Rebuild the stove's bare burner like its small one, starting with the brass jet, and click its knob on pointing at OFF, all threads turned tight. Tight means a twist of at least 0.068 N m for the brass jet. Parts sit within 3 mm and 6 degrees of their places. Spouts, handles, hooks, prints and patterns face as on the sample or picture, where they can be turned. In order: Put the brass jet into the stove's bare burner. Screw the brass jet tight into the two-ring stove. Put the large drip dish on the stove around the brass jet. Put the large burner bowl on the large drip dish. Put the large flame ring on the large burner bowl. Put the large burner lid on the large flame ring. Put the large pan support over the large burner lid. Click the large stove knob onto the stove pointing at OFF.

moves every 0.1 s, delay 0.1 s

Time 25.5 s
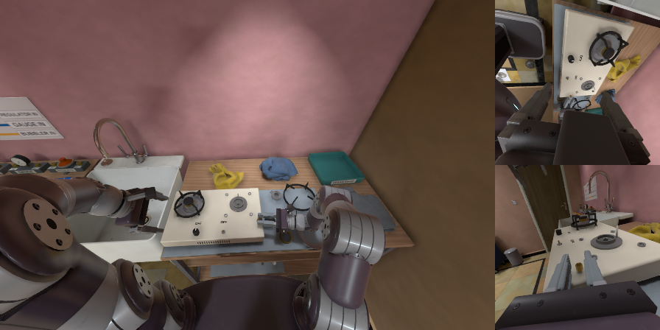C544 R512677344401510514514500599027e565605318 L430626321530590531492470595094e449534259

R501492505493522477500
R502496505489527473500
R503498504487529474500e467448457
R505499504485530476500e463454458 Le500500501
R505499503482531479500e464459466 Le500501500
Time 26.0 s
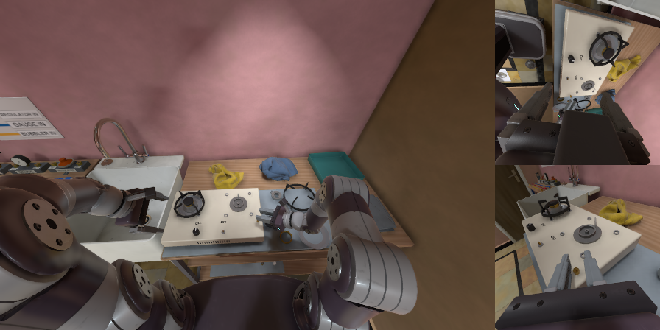C544 R513673347424548544551502586027e555579304 L430626321530590531492470595094e449534259

R505499502480532482500e467466471
R505499501478532484500e471472478 Le499499501
R503498499476532486500e475479488
R500498497475531489500 Le501502499
R498498497476527492500
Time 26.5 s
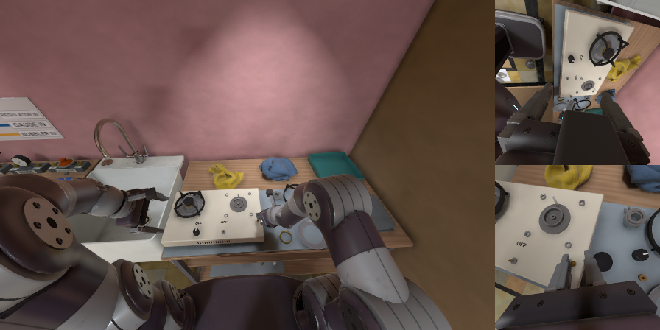C544 R516674347475585547591504542027e538563291 L430626322530590531492470595094e449534260

R498499498477524493500
R497500499477522495500e482495530
R493501497476522497500
R492499496479518498500
R496499497489509499500
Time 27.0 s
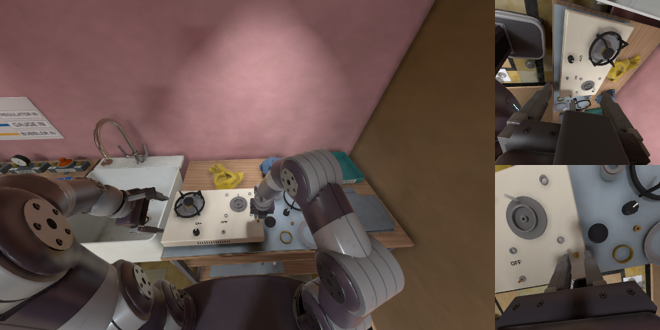C544 R515673344499599510600501496027e529558302 L430626321530590531492470595094e449534259

R500499499497502500500
hold
hold
hold
hold
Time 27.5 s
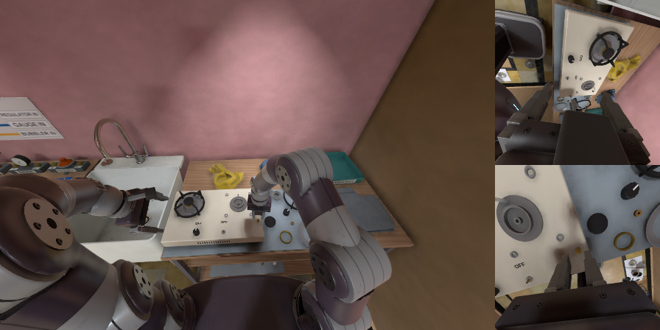C544 R513673344500600500599500488027e528559305 L430626321530590531492470595094e449534259

R501500500
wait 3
R502511499500502500500
R502522498500503500500
R502524498
R501519499
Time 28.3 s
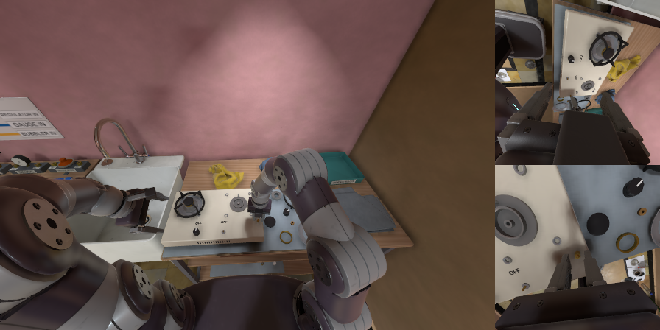C544 R514679344500600500599499485027e528562308 L430626321530590531492470595094e449534259

R501510499
hold
hold
hold
R500500499500500500482
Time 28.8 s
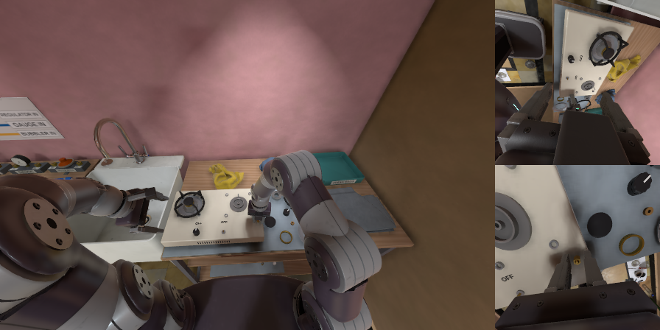C544 R514683344500600500599500485027e527566311 L430626321530590531492470595094e449534259

hold
hold
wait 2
R501499499500500501497
hold
hold
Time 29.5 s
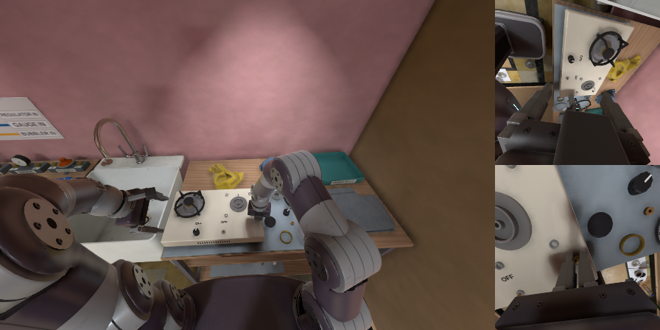C544 R514683343500600500599500485011e527566311 L430626321530590531492470595094e449534259

hold
R498491502
R494482506
R483480516
R472482527
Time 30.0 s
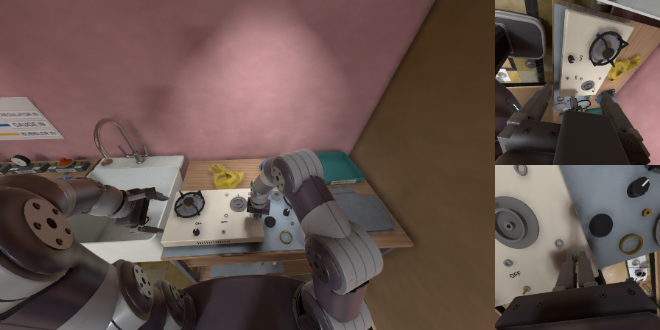C544 R512679346500600500599500485011e527564309 L430626321530590531492470595094e449534259

R465488534500499500500
R462494537
R465500534
R472503528
R482506518501499500500
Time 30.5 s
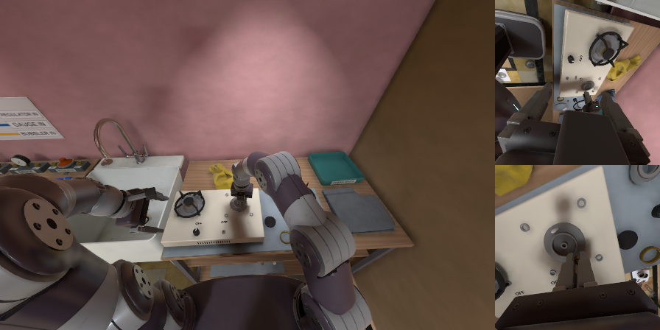C544 R494675363500600499599500486011e519571316 L430626321530590531492470595094e449534259

R491507509
R497505503
hold
hold
hold
R500500499
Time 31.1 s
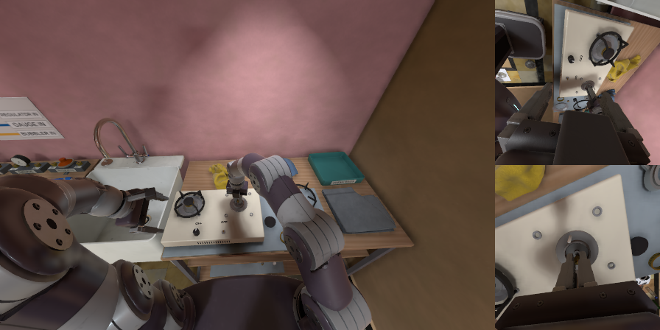C544 R490678368501600500599499487011e515577319 L430626321530590531492470595094e449534259

R500502499
R500504499
R501504498
R501504498
R501504498
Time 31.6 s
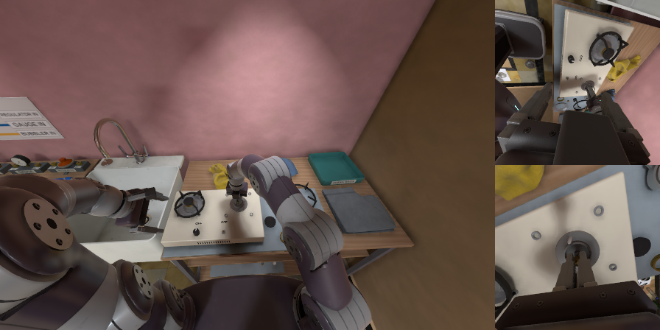C544 R490679367501600500599500487011e515578320 L430626321530590531492470595094e449534259

R501504499
R501505499
R501499499
hold
hold
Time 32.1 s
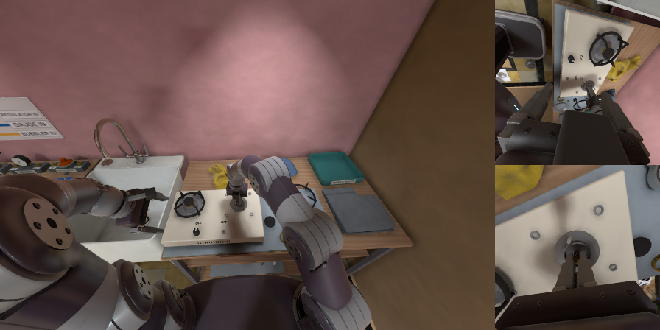C544 R490680368501600500599500487011e515579320 L430626321530590531492470595094e449534259

hold
hold
hold
R500496499
R500494499
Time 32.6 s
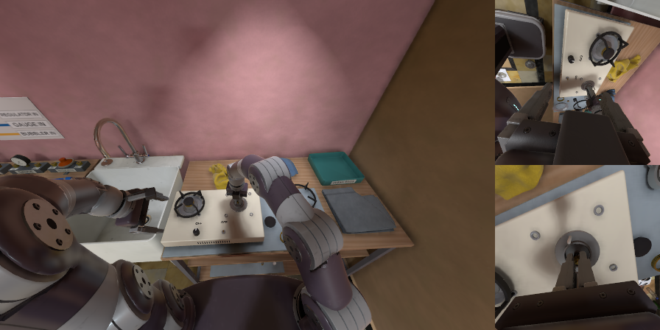C544 R490680367501600500599499487011e515579320 L430626321530590531492470595094e449534259

R501495499
hold
hold
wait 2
R501501499
R501502499
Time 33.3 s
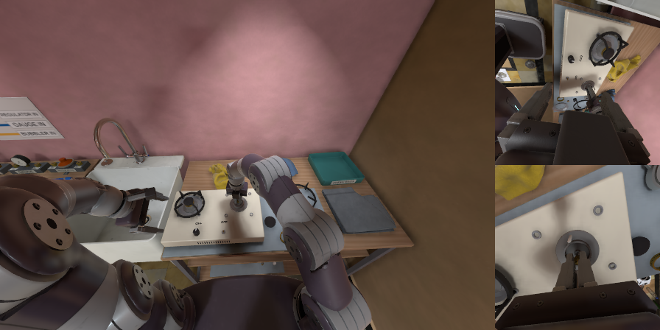C544 R490678367500600500599500487011e515578319 L430626321530590531492470595094e449534259

R501502499
R501502499
R501503499
R501504499
R501505499
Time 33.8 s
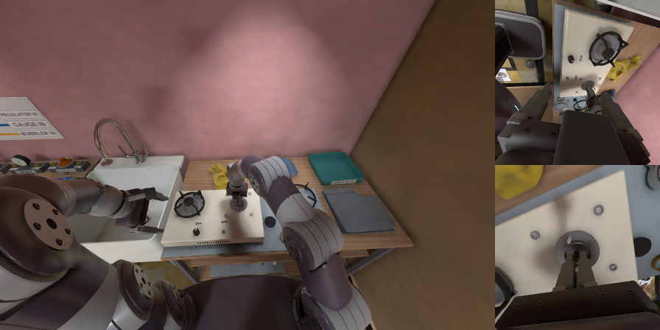C544 R490680367501600500599500487011e515579320 L430626321530590531492470595094e449534259

R501499499
hold
hold
hold
hold
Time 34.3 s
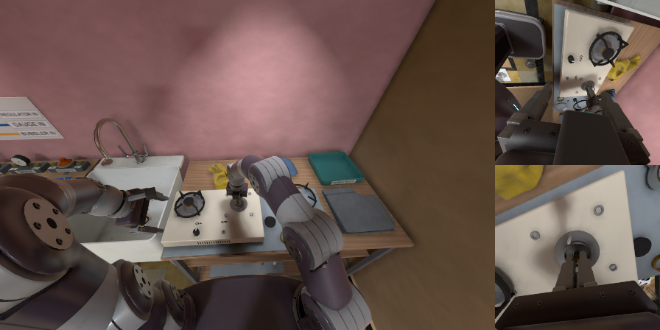C544 R490680367501600500599499487011e515579319 L430626321530590531492470595094e449534259

hold
R501496499
R501494500
R501495500
hold
